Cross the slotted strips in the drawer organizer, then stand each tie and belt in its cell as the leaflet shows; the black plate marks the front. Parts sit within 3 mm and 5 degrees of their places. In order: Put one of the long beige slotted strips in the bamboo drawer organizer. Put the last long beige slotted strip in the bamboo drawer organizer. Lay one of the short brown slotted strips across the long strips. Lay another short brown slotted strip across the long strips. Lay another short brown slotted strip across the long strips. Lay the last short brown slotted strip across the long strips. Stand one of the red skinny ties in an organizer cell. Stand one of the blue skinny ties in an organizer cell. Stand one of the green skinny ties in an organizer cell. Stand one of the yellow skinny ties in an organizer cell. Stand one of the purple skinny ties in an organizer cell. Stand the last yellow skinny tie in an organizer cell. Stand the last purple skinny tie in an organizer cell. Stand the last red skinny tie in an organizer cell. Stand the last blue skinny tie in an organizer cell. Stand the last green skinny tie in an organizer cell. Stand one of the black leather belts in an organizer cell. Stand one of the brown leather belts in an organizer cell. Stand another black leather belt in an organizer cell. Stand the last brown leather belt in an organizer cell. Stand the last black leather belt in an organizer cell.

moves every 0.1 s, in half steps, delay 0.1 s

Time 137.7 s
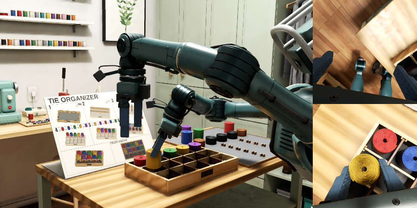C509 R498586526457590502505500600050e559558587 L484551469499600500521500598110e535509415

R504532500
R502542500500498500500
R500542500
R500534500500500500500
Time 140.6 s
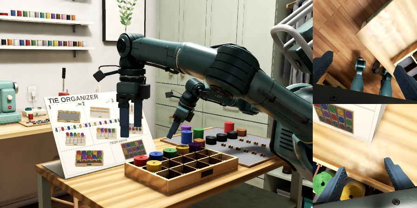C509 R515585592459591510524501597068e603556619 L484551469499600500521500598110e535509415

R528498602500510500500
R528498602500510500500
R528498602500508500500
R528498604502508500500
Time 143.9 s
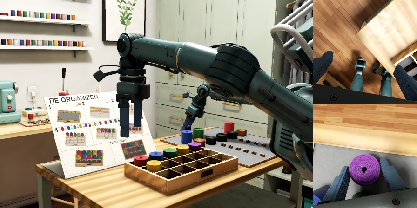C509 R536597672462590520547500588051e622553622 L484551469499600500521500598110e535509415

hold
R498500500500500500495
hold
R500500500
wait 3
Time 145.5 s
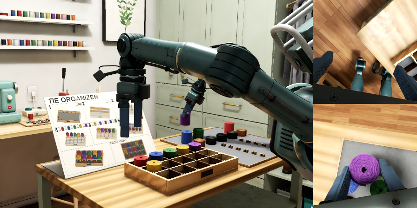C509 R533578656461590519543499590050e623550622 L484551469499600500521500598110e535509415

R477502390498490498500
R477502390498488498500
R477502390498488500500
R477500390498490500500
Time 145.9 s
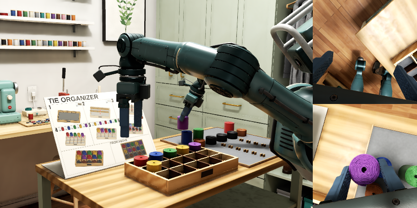C509 R529578633460590515535500594050e623550622 L484551469499600500521500598110e535509415

R477500392500490500500
R477500392500488500500e466502499
R479500392500488500500
R477500392498490500500
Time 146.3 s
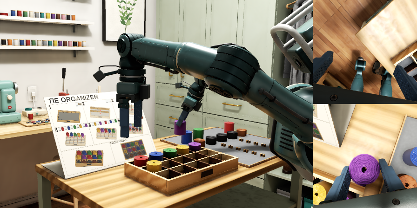C509 R525578612459590512529500596050e617551622 L484551469499600500521500598110e535509415

R477502392498490500500
R477500392500490500500
R479500390500490500500
R479500390500490500500
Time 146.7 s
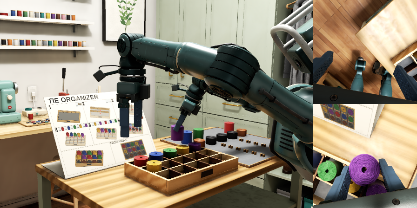C509 R520578585458590509520500598050e605553619 L484551469499600500521500598110e535509415

R477500392500488500500
R477500392498488500500
R477500392498490500500
R479500392500490500500e421494452
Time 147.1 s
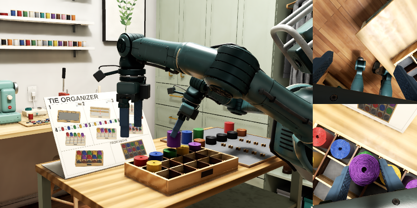C509 R516578561458590505512501599050e588555613 L484551469499600500521500598110e535509415

R480502396500490500500
R481508407500490500500
R488522439
R495534470
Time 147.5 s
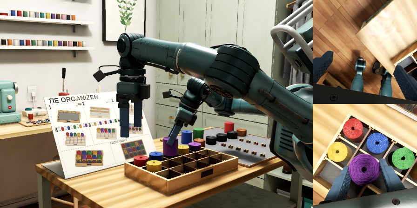C509 R512580540458591502505500600050e572555602 L484551469499600500521500598110e535509415

R499532492498498500500
R500520498
hold
R500502502
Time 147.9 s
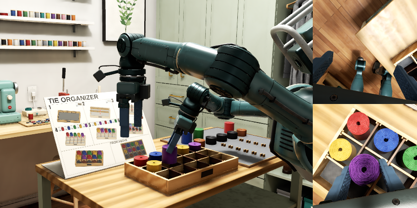C509 R511585538458591501504501600050e570558600 L484551469499600500521500598110e535509415

hold
hold
R500516500
R500532502
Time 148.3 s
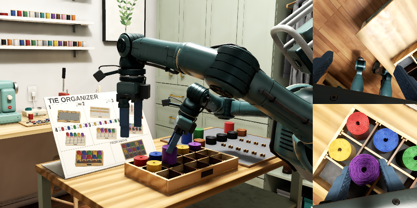C509 R511586538458591501504501600050e570558600 L484551469499600500521500598110e535509415

R500542502
R502542500
R502532500
R500522500
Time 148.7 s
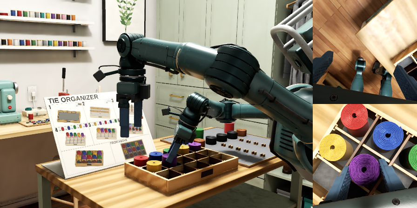C509 R512594538458591501504501600050e572562601 L484551469499600500521500598110e535509415

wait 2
R500502500
hold
R500502500500500500510
hold
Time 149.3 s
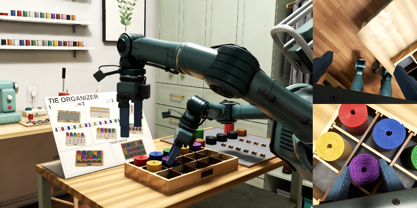C509 R512596538457590501504501600050e572563601 L484551469499600500521500598110e535509415

hold
hold
R500496500
R500478500
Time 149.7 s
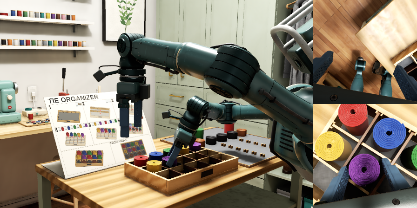C509 R512596538457590501504501600060e573563601 L484551469499600500521500598110e535509415

R503458506500502500500
R517454532500506498500
R532460563500510498500
R545476584500512500500
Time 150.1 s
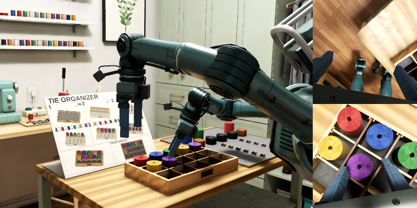C509 R514588543458591503508501600060e573560602 L484551469499600500521500598110e535509415

R550490594500512500500
R552498597500512500500
R554500597500514500508
R554498597502514500500
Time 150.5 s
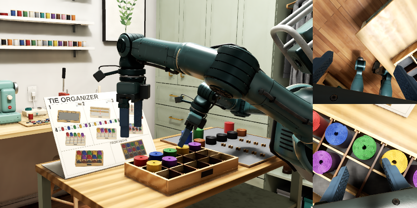C509 R525586563458590506517501599060e591558614 L484551469499600500521500598110e535509415

R552498597502514498500
R552500597500514498500
R552500597500514500500
R552498595500514500500
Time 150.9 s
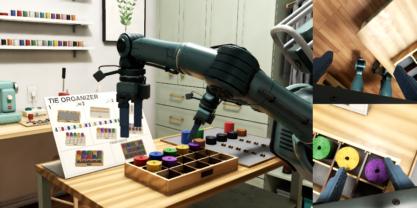C509 R536586585459591511527500596068e615554621 L484551469499600500521500598110e535509415

R552498597500514500500
R552498597500514500500
R554498597500514500500
R554498597500514500500
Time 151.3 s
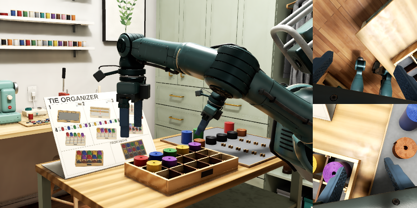C509 R547585606460591515537501593068e637547621 L484551469499600500521500598110e535509415

R552498597500514500500e564476478
R552500595502514500500e554486479
R552500595502514500500
R554498597500514500500
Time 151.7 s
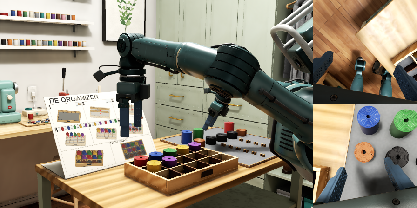C509 R558585627462590520547500589068e653541616 L484551469499600500521500598110e535509415

R554498597500516498500
R554498595500516498500
R554500595500514500500
R552498597502514500500e510500495
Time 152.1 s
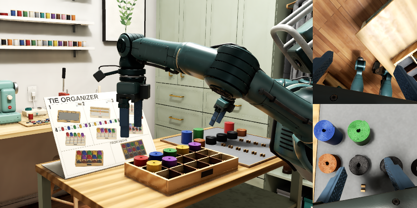C509 R569585648465591523556501583068e660539612 L484551469499600500521500598110e535509415

R552498597502514500500e502506500
R552498595500514500500e496504502
R552498595500514500500e492508505
R552498595502514500500
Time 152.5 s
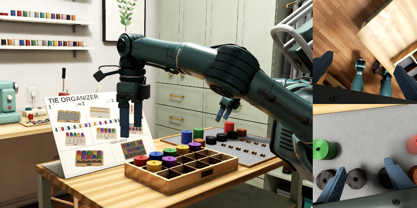C509 R580584670467591527564501577068e661539612 L484551469499600500521500598110e535509415

R554500595502514500500
R552500595500514500500
R547500590500512500500
R535512565502510500500
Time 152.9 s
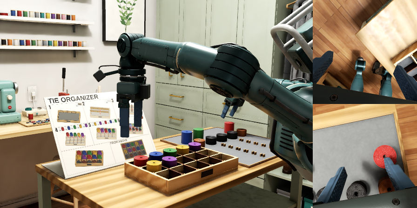C509 R592584691470591530572501570068e656541615 L484551469499600500521500598110e535509415

R520522536
R508522515
R503516506
R500510500
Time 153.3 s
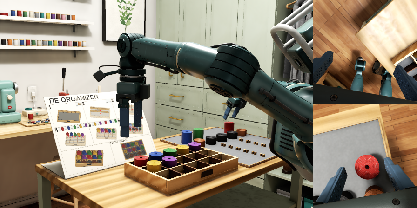C509 R595588698471590531574500567068e651542617 L484551469499600500521500598110e535509415

hold
hold
hold
R500510502
R500522502500502500500
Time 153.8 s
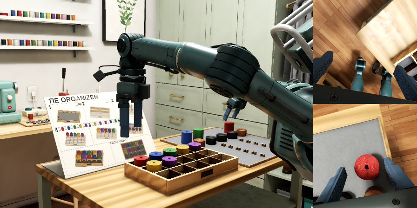C509 R595589698471590532574500567068e651542617 L484551469499600500521500598110e535509415

R500528502
R500526502
R500524502
R500520500
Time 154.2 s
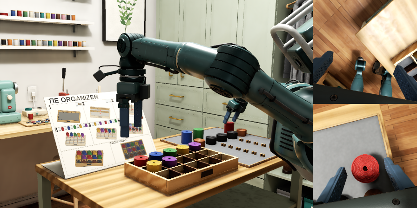C509 R596594698471590532575500567068e651542617 L484551469499600500521500598110e535509415

R500512500
hold
hold
R498500500498500500478
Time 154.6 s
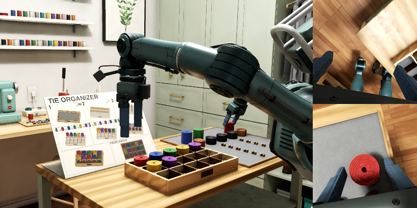C509 R596597699471590532575500567068e651543617 L484551469499600500521500598110e535509415

hold
hold
hold
hold
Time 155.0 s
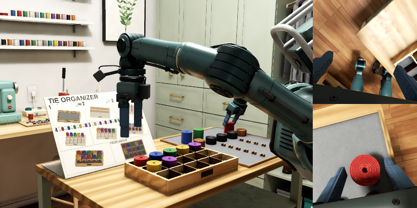C509 R595597699471591531575501567067e650543617 L484551469499600500521500598110e535509415

hold
hold
hold
R502500500500500500495
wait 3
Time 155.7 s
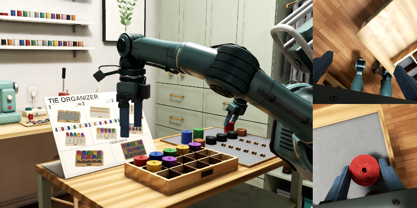C509 R596597699471591531575501567050e651543617 L484551469499600500521500598110e535509415

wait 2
R500476500
R498450496
R493424487500498500500
R483414472500496500500e508496497
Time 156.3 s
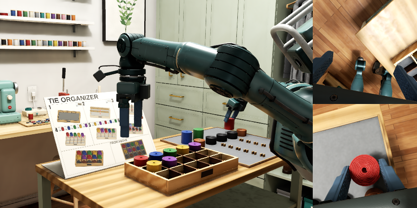C509 R595590698471591531575501567050e651542617 L484551469499600500521500598110e535509415

R468436443500490500500e521496492
R454466418500486500500e531494487
R446488405500484500500
R442498401500484500500
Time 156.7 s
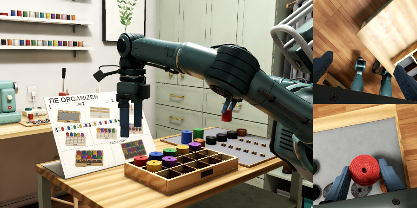C509 R588578684469591529569500572050e655541615 L484551469499600500521500598110e535509415

R442502399500484500500
R442502399498484500500
R442502399498484500500e502502500
R442502399498484500500e498504502
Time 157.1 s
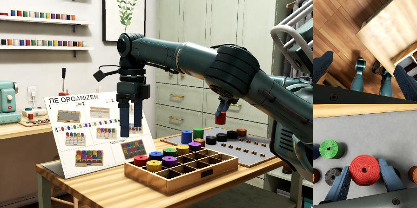C509 R576578662466591526560500580050e660539612 L484551469499600500521500598110e535509415

R442502399498484500500e489506507
R444502401498484500500e483508510
R444500401500484500500
R444500401500484500500
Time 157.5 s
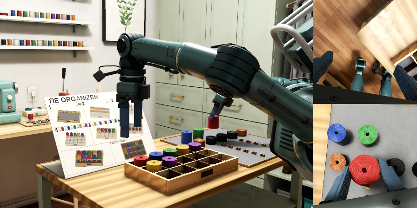C509 R564578640463591521550500586050e658540614 L484551469499600500521500598110e535509415

R442500401498482500500
R442502399498482500500
R444502401500484500500
R444500401500484500500
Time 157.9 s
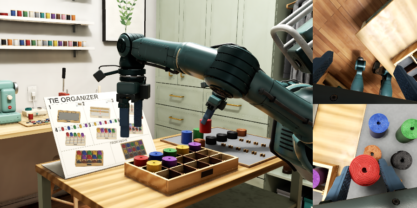C509 R552578618461591516539500592050e648543618 L484551469499600500521500598110e535509415

R444500401500484500500
R444500399500484500500
R446500399500484502500e402526508
R448500399498484502500e401520500
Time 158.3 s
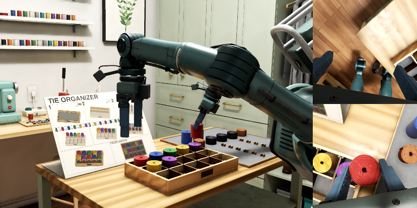C509 R540578597460591512528500596050e630549622 L484551469499600500521500598110e535509415

R453500396498484500500e395518490
R457500394500484500500e392518483
R463500391500484500500
R469500393498484500500
